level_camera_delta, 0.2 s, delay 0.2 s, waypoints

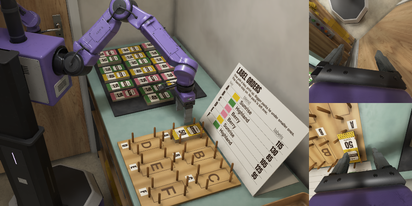R 117 876 1052, 1 100 -1, -33 1 94, 69. L -593 896 1530, 0 100 0, -84 0 55, 94. Base. Camera 1831, 0 62 79, 100 0 0

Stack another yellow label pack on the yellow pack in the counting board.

R474491566501499501500 L500500500500500500500 B501500500
